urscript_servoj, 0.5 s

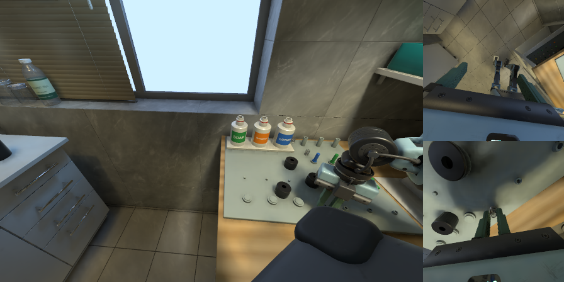R joints 113 119 -89 140 -86 83 -92, 228 -455 43, -4 10 -99, -93 -37 0, 15. L joints 16 136 53 112 141 -95 53, 362 236 351, 0 0 -100, 0 -100 0, 110. Torso joints 336. Base. Head -33 36. Camera 210 -47 452, 68 -44 -59, -54 -84 0
servoj([1.9791, 2.0815, -1.5480, 2.4435, -1.4938, 1.4489, -1.6038]) # right
rq_move(219) # right
servoj([0.2747, 2.3689, 0.9327, 1.9548, 2.4659, -1.6582, 0.9251]) # left
rq_move(0) # left
set_torso([0.336])
set_base([0.000, 0.000, 0.0000])
set_head([-0.5743, 0.6366])

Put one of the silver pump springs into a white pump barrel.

servoj([2.0247, 2.0271, -1.4073, 2.4037, -1.3763, 1.5847, -1.5726]) # right
rq_move(226) # right
servoj([0.2744, 2.3707, 0.9335, 1.9514, 2.4665, -1.6597, 0.9240]) # left
set_torso([0.335])
set_base([0.000, 0.000, -0.0002])
